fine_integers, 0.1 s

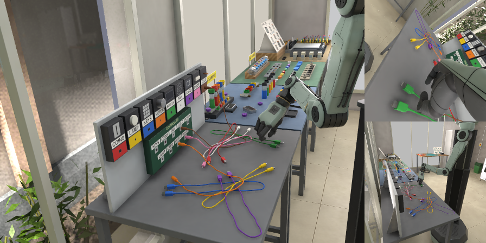R 90 -465 890, 14 -31 -94, 92 40 1, 13, tips 22 34 128, 23 79 131, 8 52 90, -13 49 80. Base. Camera 831 767 1550, -26 -89 -36, -95 31 -8
8970,-46493,88993,15601,23711,-2606,1279,2217,3369,12829,2322,7893,13055,770,5222,8993,-1349,4859,7977,0,0,0

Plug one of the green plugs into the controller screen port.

8649,-46366,88282,15161,23949,-2661,1299,2220,3363,12830,2319,7885,13048,814,5278,9018,-1348,4859,7988,15,0,6
